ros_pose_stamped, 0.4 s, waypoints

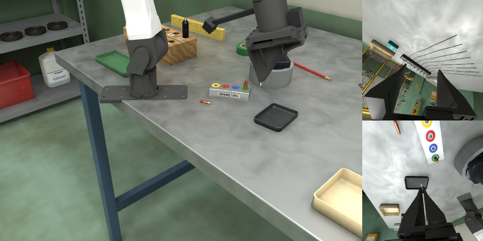R 140 -54 79, 12 29 -95, -91 42 2, 5. L 330 340 106, 48 -37 -79, 34 91 -22, 75. Camera 762 -200 378, -84 -2 -54, -1 100 -2
right_pose: {position: {x: 0.1397, y: -0.0545, z: 0.0795}, orientation: {x: -0.530, y: 0.833, z: 0.094, w: 0.129}}
right_gripper: {position: 0.0047}
left_pose: {position: {x: 0.3300, y: 0.3403, z: 0.1062}, orientation: {x: 0.132, y: 0.937, z: -0.159, w: 0.280}}
left_gripper: {position: 0.0750}

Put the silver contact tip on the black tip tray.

right_pose: {position: {x: 0.1671, y: -0.0292, z: 0.0586}, orientation: {x: -0.530, y: 0.833, z: 0.098, w: 0.125}}
right_gripper: {position: 0.0000}
